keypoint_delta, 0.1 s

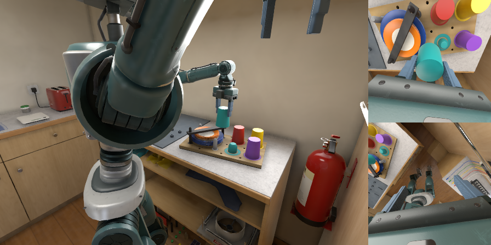R 204 -34 401, 0 100 0, 28 0 -96, 110. L 186 283 833, 0 100 0, 64 0 -77, 57. Base. Camera 1341, -1 37 93, 100 2 0

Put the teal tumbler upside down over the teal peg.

R500500500500500500500500500 L536506477498500503505501497 B500500500
